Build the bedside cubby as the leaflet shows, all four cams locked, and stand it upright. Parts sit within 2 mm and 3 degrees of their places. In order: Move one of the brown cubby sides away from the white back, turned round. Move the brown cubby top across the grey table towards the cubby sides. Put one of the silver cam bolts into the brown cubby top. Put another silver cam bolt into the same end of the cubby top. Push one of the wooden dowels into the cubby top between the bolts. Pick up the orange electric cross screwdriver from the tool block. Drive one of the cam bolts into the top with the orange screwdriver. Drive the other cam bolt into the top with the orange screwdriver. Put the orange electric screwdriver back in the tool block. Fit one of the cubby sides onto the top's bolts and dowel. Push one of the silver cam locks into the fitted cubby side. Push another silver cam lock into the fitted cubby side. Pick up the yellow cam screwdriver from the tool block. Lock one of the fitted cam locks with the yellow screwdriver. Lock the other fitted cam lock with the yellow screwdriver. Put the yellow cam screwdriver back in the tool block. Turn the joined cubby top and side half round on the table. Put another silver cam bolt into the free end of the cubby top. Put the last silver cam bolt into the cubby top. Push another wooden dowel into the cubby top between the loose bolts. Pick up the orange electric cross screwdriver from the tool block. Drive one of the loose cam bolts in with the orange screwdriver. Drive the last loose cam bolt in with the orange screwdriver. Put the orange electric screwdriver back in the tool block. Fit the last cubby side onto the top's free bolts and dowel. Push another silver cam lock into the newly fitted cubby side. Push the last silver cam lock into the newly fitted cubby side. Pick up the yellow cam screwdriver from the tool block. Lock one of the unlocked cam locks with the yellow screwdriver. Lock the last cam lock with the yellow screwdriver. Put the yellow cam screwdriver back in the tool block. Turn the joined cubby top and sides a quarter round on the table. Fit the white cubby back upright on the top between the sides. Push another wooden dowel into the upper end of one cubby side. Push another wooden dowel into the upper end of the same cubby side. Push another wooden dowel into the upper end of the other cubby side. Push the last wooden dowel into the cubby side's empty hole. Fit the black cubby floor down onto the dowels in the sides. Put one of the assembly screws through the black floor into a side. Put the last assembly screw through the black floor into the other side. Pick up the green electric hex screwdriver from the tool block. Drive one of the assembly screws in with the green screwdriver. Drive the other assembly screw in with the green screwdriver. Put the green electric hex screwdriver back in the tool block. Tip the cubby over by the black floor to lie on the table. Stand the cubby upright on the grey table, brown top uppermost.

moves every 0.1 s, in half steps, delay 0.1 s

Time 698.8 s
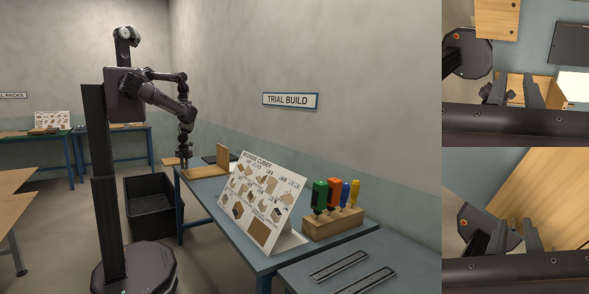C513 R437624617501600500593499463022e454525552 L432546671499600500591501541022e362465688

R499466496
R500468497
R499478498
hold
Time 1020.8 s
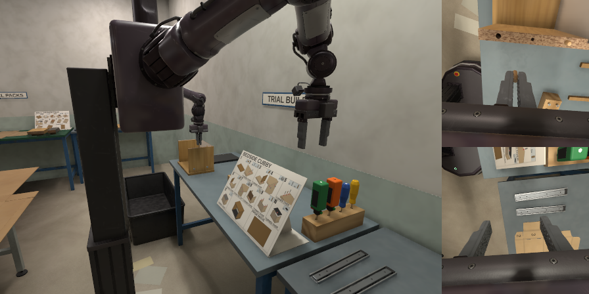C513 R563534406500600500591500541070e528450343 L462579608500600500591500541006e413481559

L447486531
L471506518
L491522502
L499516496
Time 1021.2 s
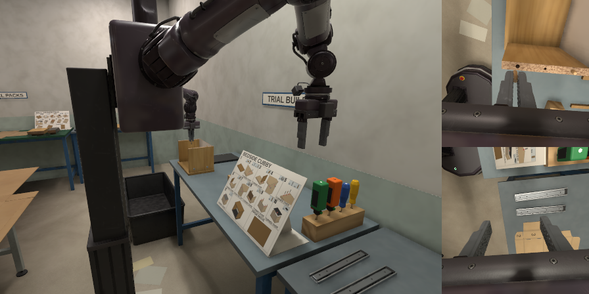C513 R563534406500600500591500541070e528450343 L451576615500600500591500541006e410481559

hold
L497498497
hold
hold
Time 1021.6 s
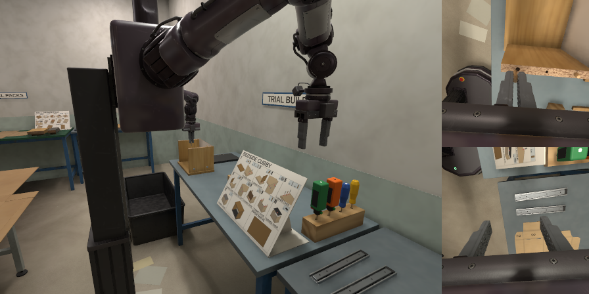C513 R563534406500600500591500540070e528450342 L451579615500600500591500541006e410481559

L503502497
L507508496
L507510496501500499500e513498502
L503510497
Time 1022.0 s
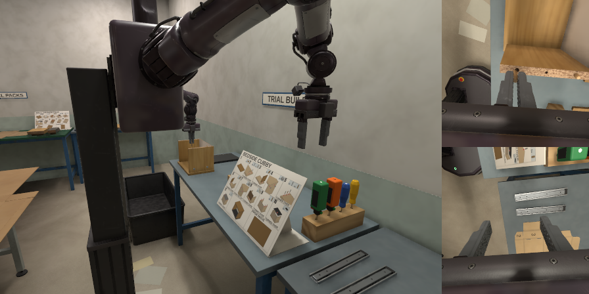C513 R563534406500600500591500541070e528450343 L452580615500600500591500541006e412481559

L500508497
L497508497
L497506497
L499506496
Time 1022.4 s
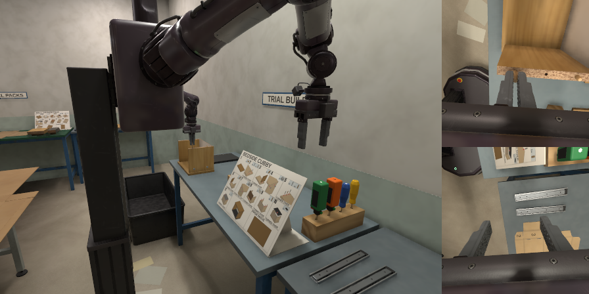C513 R563534406500600500591500540070e528449343 L452582615501600500591499541006e412481559

L499506496
L497506497
hold
hold
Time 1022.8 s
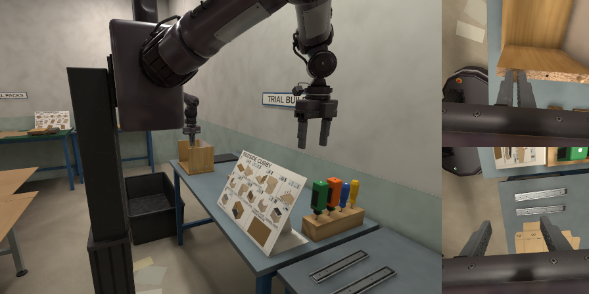C513 R563534406500600500591500540070e528449343 L452584615501600501591499541006e413482559

L497508497
L497514497
L497516497
L497518497
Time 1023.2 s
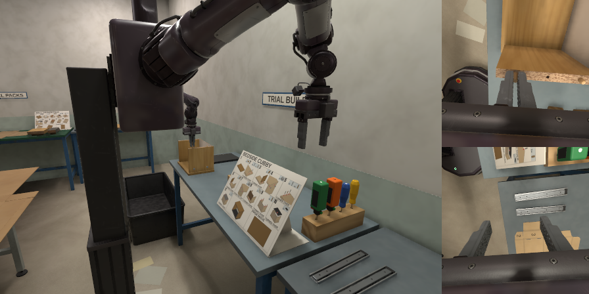C513 R563534406500600500591500541070e528449343 L452585615501600501591499541006e414482559

L497520497
L497522497
hold
L497514497
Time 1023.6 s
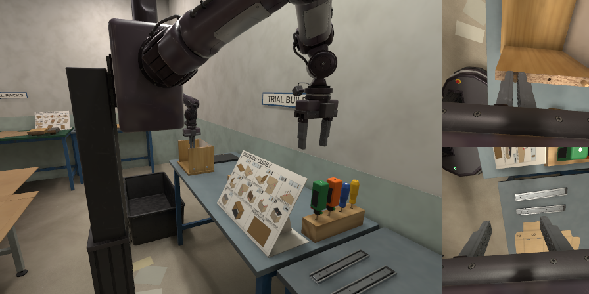C513 R563534406500600500591500541070e528449343 L452587615501600501591499541006e415483559

hold
hold
L497504497
L497498497500500500516
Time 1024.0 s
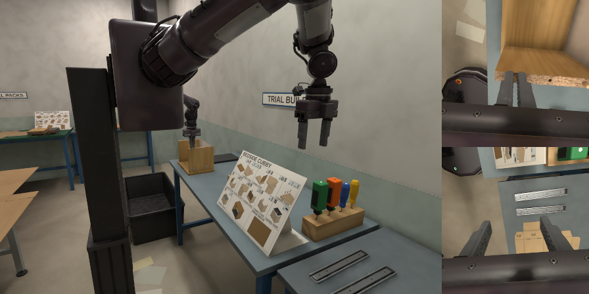C513 R563534406500600500591500541070e528449343 L452588615501600501591499541006e415483559

L497496497
hold
hold
hold
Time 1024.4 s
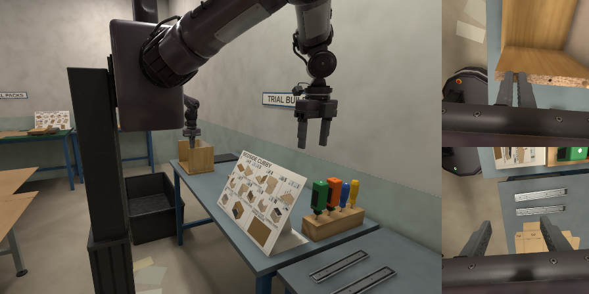C513 R563534407500600500591500540070e528449343 L452588615500600500591499541013e414483559

hold
L500494497
L499476499
L499460499
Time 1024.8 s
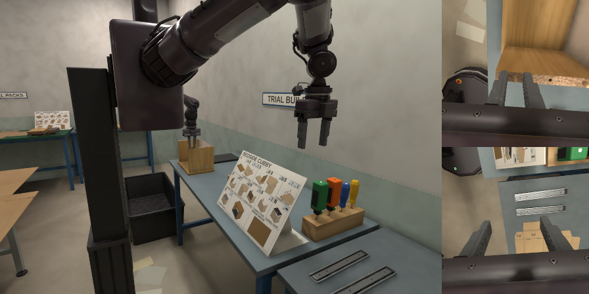C513 R563534406500600500591500540070e528449342 L452587615500600501591499541022e414483559

L499470496
L499488496
hold
hold
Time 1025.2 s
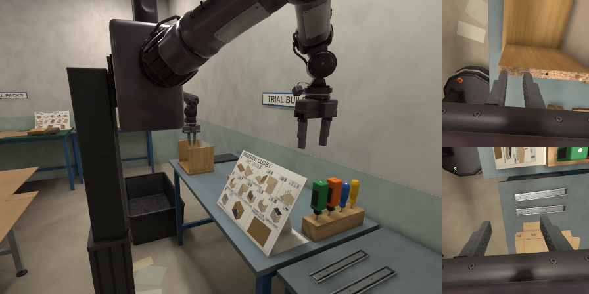C513 R563534406500600500591500541070e528449342 L452582615501600501591499541022e412481559

hold
hold
L500498497
L503498497
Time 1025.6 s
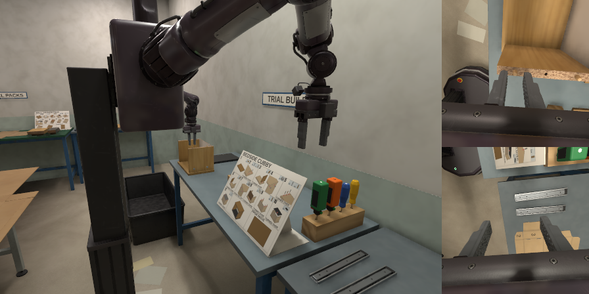C513 R563534407500600500591500541070e528449343 L452582615500600500591499541022e412481559

hold
hold
L500498497
hold
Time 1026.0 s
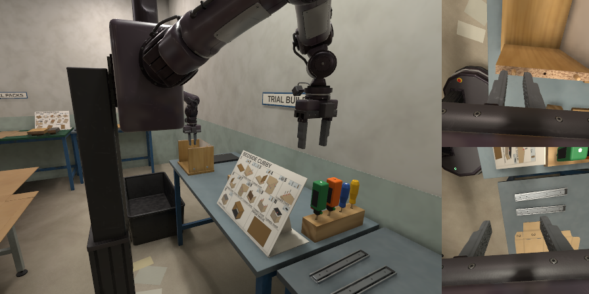C513 R563534406500600500591500540070e528449342 L453582615500600501591499541022e413482559

L502498496
L514496485
L534496472
L558496457
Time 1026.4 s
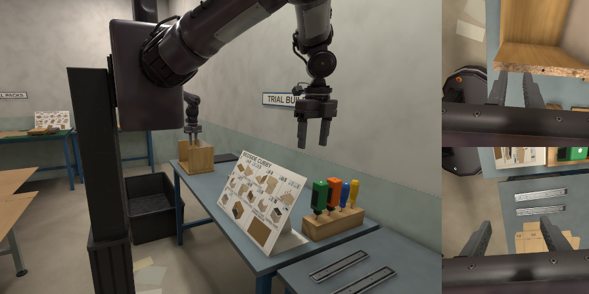C513 R563534407500600500591500541070e528449343 L457582613501600501591499541022e413482559

L576498444
L583498440
L582498438499500501500e546500504
L585498439e552500502
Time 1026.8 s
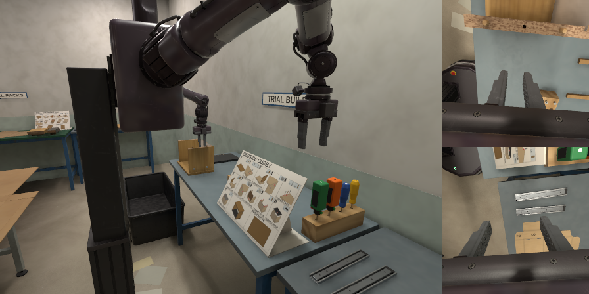C513 R563534406500600500591500540070e528449343 L472582602500600500591500541022e417482560

L583498440e558502502
L580502440
L580510440
L576526444
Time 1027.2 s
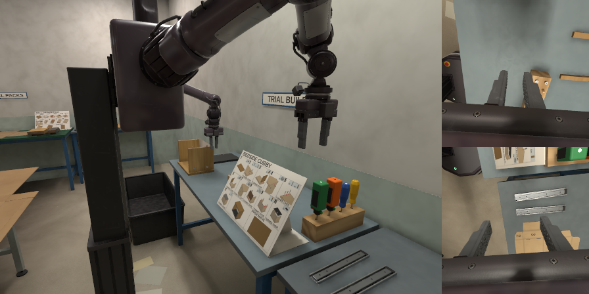C513 R563534406500600500591500541070e528449343 L491583589500600500591500541022e428482560

L571540448
L565558453
L556570458
L549576462
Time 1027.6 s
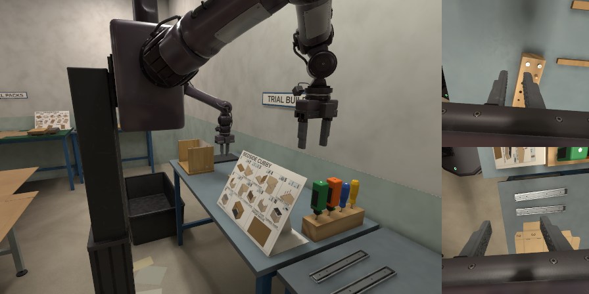C513 R563534406500600500591500540070e528449342 L507594578500600500591500541022e442488557

L546576465
L537564470
L528546478
L513522488
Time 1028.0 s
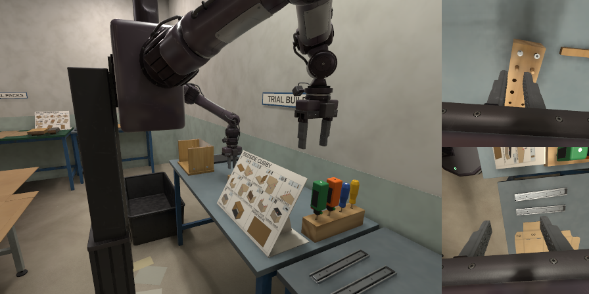C513 R563534406500600500591500540070e528449342 L516609572500600500591500541022e456498550

hold
hold
hold
hold
